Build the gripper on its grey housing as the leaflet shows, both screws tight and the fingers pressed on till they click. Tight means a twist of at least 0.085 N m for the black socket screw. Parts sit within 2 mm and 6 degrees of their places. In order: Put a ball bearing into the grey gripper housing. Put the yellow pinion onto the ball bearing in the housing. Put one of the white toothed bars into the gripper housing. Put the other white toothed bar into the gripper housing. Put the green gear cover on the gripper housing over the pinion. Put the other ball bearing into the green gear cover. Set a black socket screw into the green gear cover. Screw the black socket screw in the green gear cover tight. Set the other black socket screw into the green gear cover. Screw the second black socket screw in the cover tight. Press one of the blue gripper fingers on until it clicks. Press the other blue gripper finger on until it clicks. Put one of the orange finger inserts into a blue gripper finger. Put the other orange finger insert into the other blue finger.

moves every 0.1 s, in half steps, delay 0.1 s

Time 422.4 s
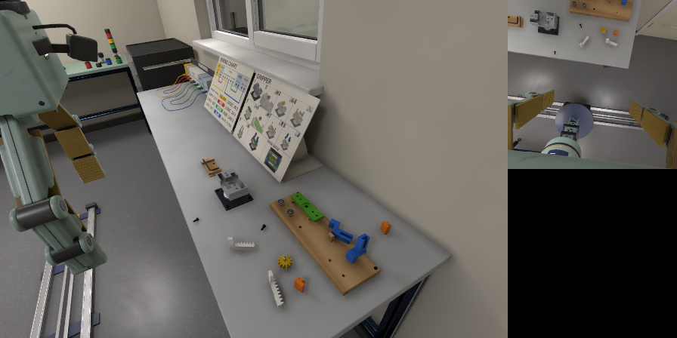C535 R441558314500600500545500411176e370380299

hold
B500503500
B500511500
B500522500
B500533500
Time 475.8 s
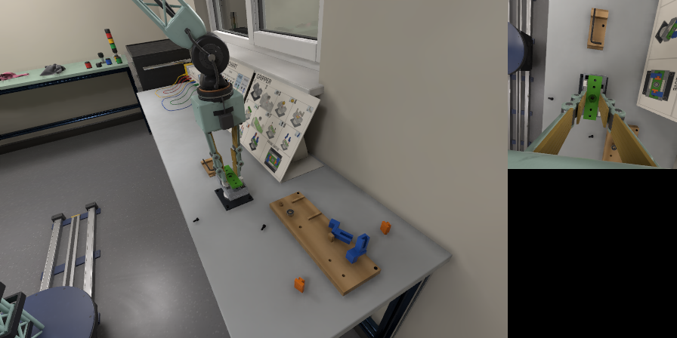C535 R474612409500600500590500545033e398439388

R498510500
R500510500
R500510500
R500508500500500500500
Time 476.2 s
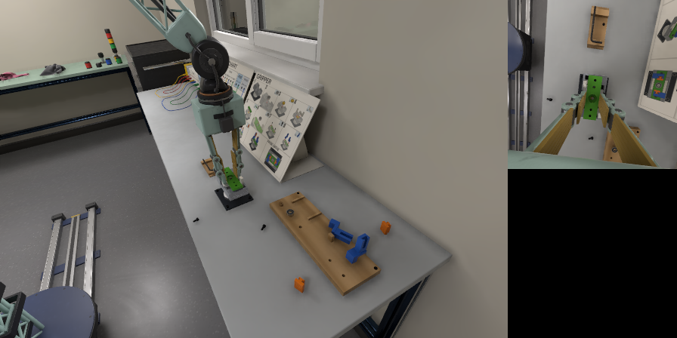C535 R473614409501600500589499545033e399440388

hold
hold
R500502500500500500510
R500502500500500502506
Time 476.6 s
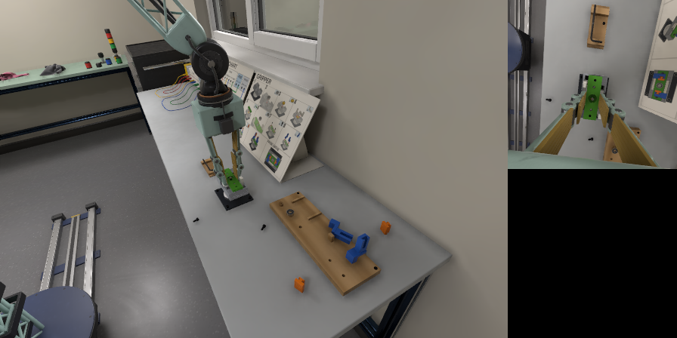C535 R473614409501600500589499545033e399440388

hold
R500502500500500500500
R500498500
R500492500
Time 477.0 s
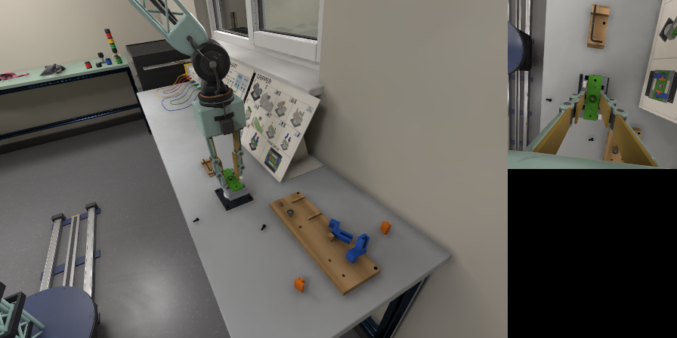C535 R473615409501600500589499545040e399440388

R500484500
R502470498
R507462495500502500497
R527468481500504502500
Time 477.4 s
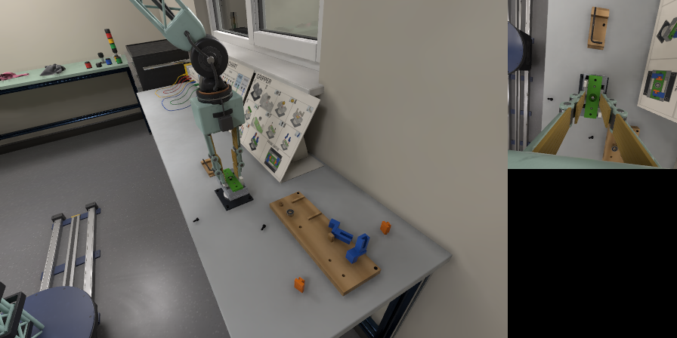C535 R474610409501600500589499545040e397436387

R550482466500508502500
R574500451500512502500
R587508441500514500500
R593512439500516498500
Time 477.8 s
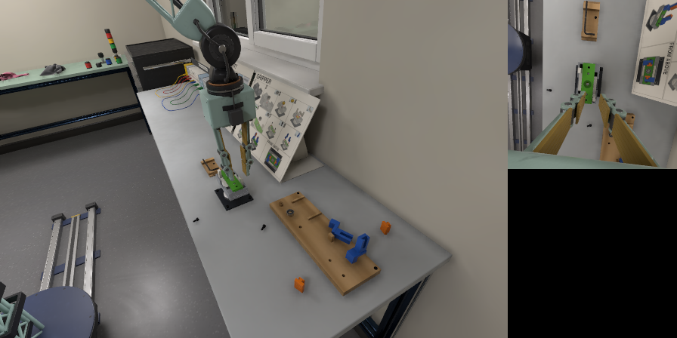C535 R485607401500600500592500539037e403443381

R591512438500516498500
R591512438500516498500
R591514438499514496500
R582518444499514496500
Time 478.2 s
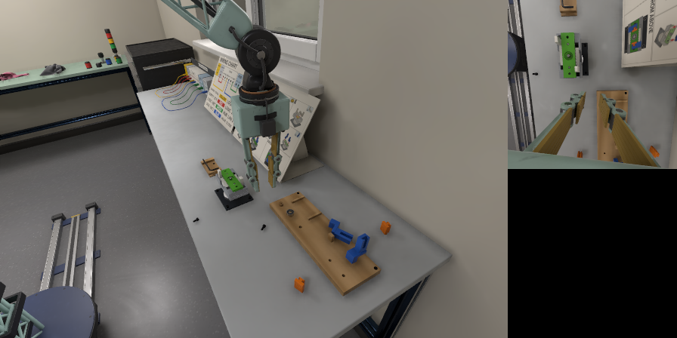C535 R505609388498600501596502528037e412458372

R569522456499512496500
R545530471
R521536486499502496500
R505526497
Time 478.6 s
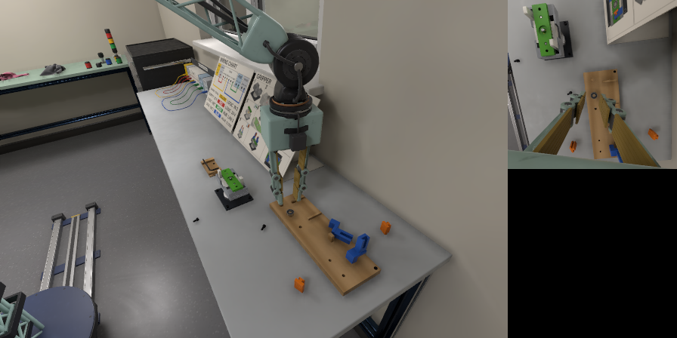C535 R517615379498600501598502521037e418470368

R500516500
R500506500
hold
hold
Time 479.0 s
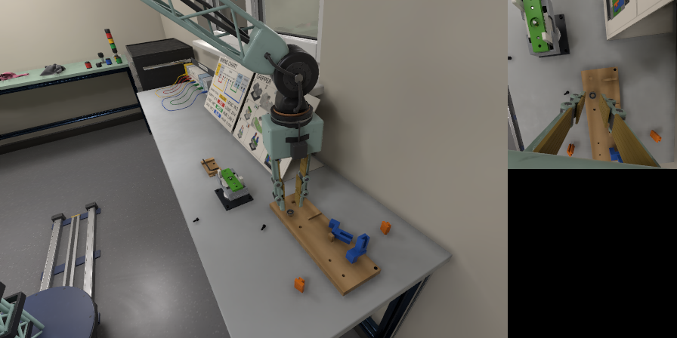C535 R517617379499600500598500521037e418470368

hold
R500506502500502498492
R500514500
R500522500
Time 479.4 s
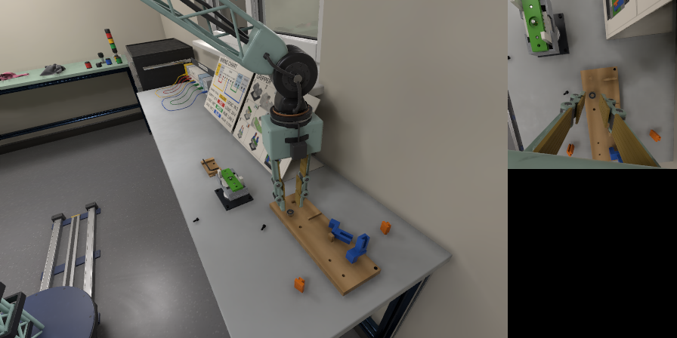C535 R517618379500600500598500520036e418470368

R500528500
R500526500
R500520500
R500512500
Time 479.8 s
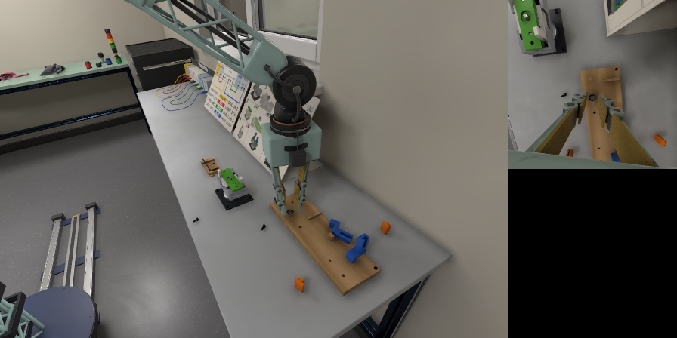C535 R517623379500600500598500520029e419474368

R500508500
hold
R500502500498500500484
hold
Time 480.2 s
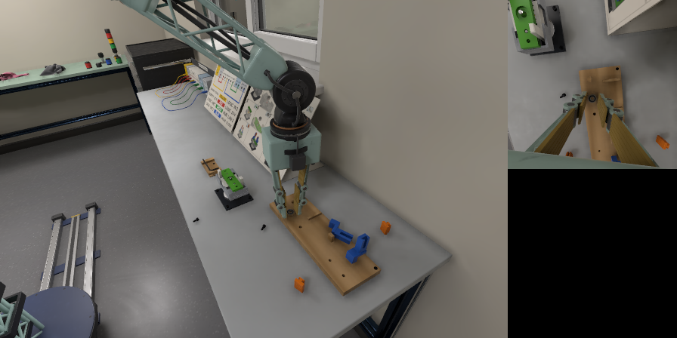C535 R517624379500600500598499520029e419474369

R500500502500500500500
hold
hold
hold
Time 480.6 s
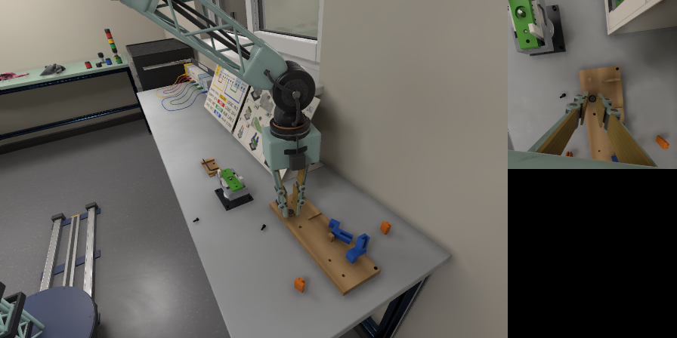C535 R517624379501600500598500520020e419474369

R500494500
R500484500
R500466500
R500448500
R498426502
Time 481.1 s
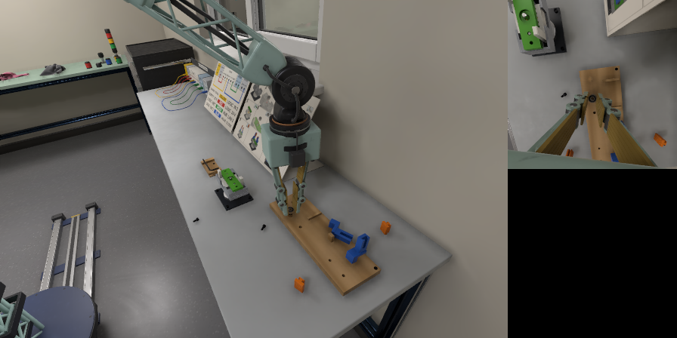C535 R517620379501600500598499520020e417469368

R490414506500498502500
R471430520500494502500
R447456535500492502500
R428482550500488502500
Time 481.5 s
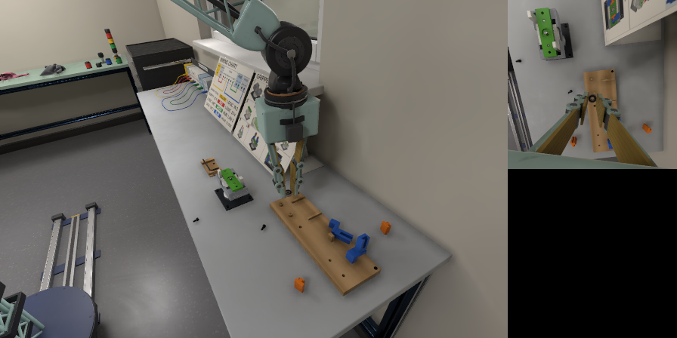C535 R513605382502600500597498523020e411455370

R414492557499486504500
R409498560499484504500
R409500560499484504500
R409500560501484506500
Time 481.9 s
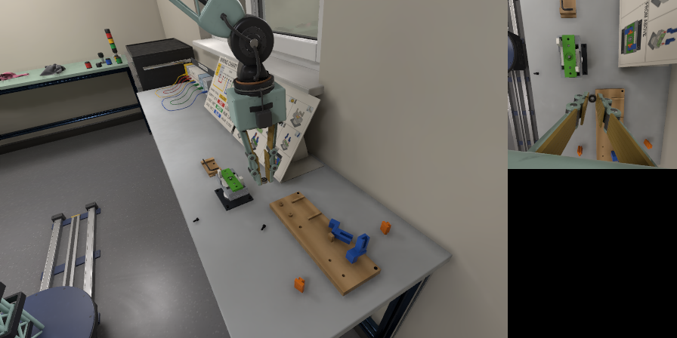C535 R495603394502600500594498533020e402442379

R411502560501484506500
R420506554501486506500
R435512545501488504500
R461522526
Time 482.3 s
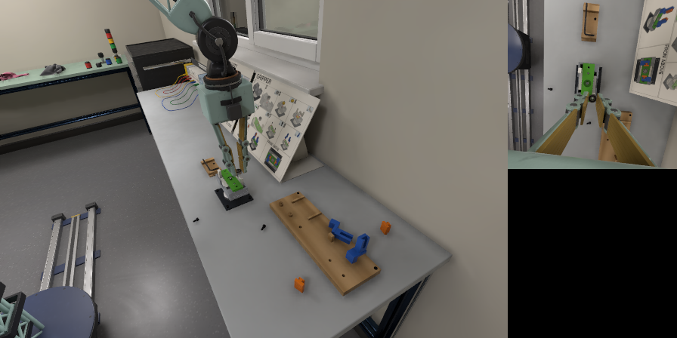C535 R477604407502600499590499543020e396434387

R481528510
R495524503
R500514500
R500504500
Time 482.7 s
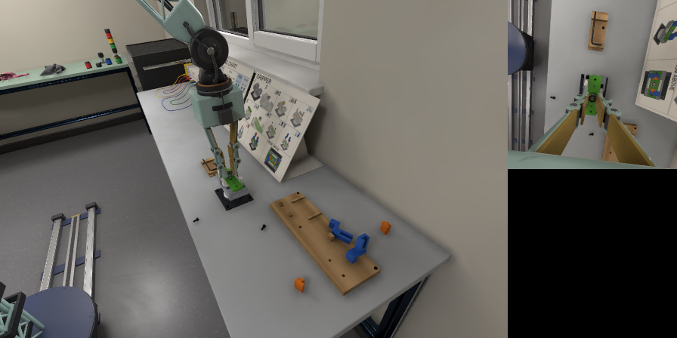C535 R473609409500600500589500545020e397437388

hold
R500502500
hold
hold
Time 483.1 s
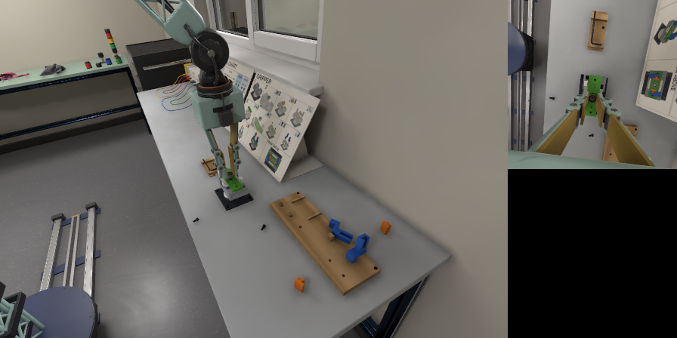C535 R473609409500600500589500545020e397437388

R500502500
R500504500
R502508500
R502512500
R502512500498498498500
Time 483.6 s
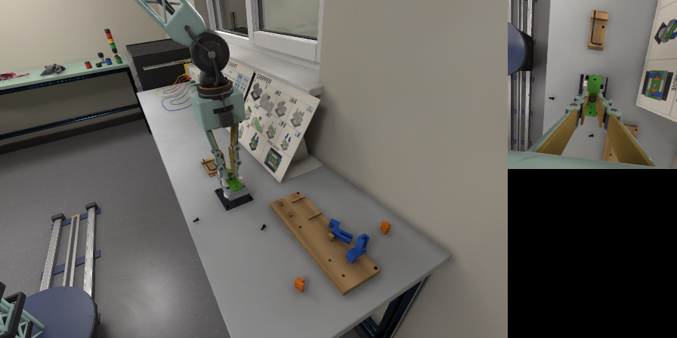C535 R474610409500600500589500545020e398438388

R500512500
R500510500
R500512500
hold
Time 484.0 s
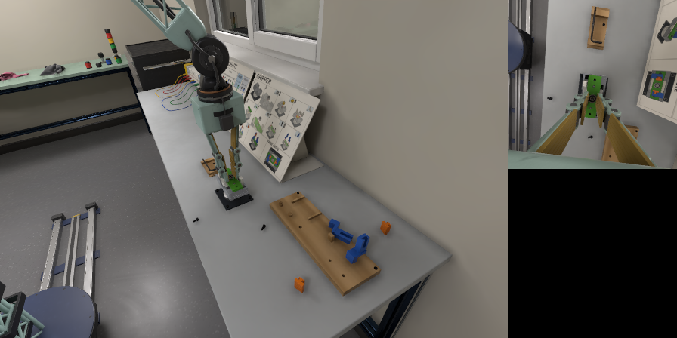C535 R474613409501600499589500545020e399439389

R500502500
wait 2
R500504500500500500510
R500504500500500500506
hold
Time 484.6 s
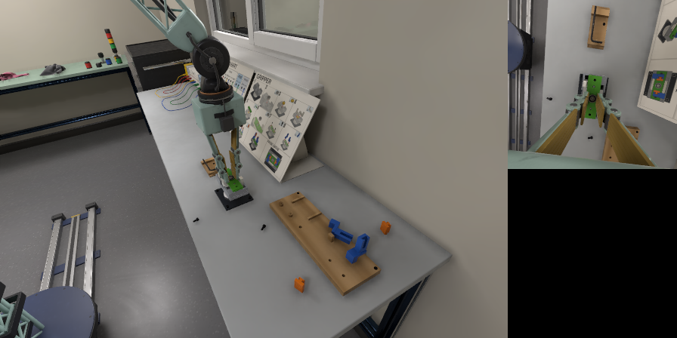C535 R474613409500600500589500546020e399439388

hold
hold
hold
hold
hold
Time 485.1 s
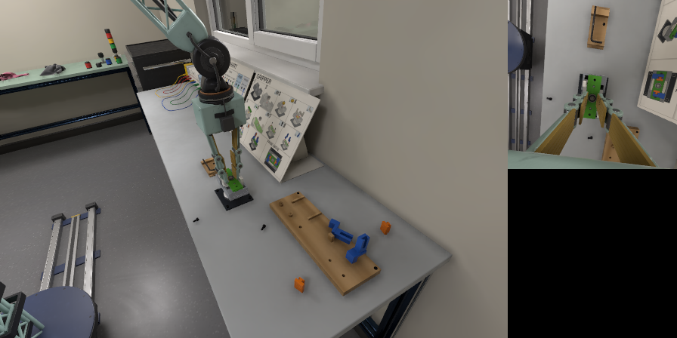C535 R474613409500600500589500546026e399439388

R500502500
R500494500
R500484500500502500500
R500468500
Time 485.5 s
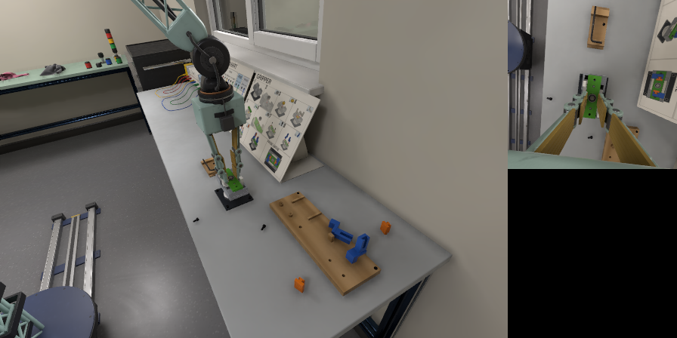C535 R474612409501600500589500545027e398438388

R500456498500508500503
R504460493500524500500
R509472488500542500500
R514488485500556502500
